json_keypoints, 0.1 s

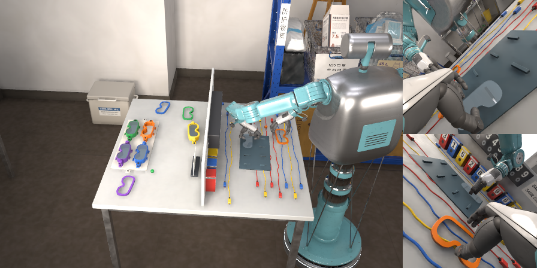R 355 196 34, 0 0 -100, 29 96 0, 60, tips 15 9 125, 21 84 126, 4 84 125. L 359 391 23, 0 0 -100, 39 92 0, 31, tips 16 -15 107, 16 -79 108, 6 -44 74. Base. Camera -1359 1239 1483, 76 -25 -60, -30 -95 1
{"right": {"points": [354.8, 195.4, 153.6, 343.1, 157.5, 33.5, 366.0, 234.2, 33.7], "thumb": [15.1, 9.1, 124.7], "index": [21.2, 84.3, 125.8], "middle": [4.1, 84.1, 125.3]}, "left": {"points": [358.6, 390.9, 142.8, 368.8, 414.6, 22.8, 348.7, 367.5, 22.7], "thumb": [15.6, -15.0, 107.5], "index": [15.8, -79.0, 108.0], "middle": [6.1, -43.5, 74.2]}, "base": [0.0, 0.0, 0.000]}

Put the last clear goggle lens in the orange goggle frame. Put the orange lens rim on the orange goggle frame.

{"right": {"points": [355.1, 196.4, 146.6, 343.7, 158.3, 26.5, 365.9, 235.2, 26.7], "thumb": [15.3, 9.9, 124.6], "index": [21.2, 84.5, 125.8], "middle": [4.1, 84.3, 125.3]}, "left": {"points": [358.9, 391.8, 136.8, 369.4, 415.6, 16.8, 348.7, 368.4, 16.7], "thumb": [15.5, -14.7, 107.5], "index": [15.8, -79.1, 108.1], "middle": [6.1, -43.5, 74.5]}}
